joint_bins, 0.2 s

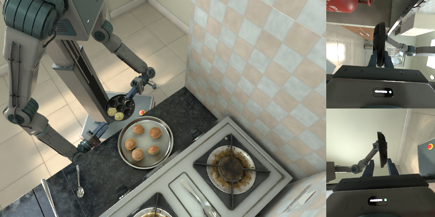R joints -33 19 53 131 -89 -65, 89 -270 680, 47 88 -2, -1 -2 -100, 38. L joints -7 -11 50 -116 100 -48, 184 -74 679, -41 -91 1, 0 1 100, 18. Torso joints 855. Camera 517 -694 1728, -10 47 -87, 99 13 -4

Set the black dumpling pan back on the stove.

131 122 130 125 131 129 88 128 128 128 128 128 128 1 128
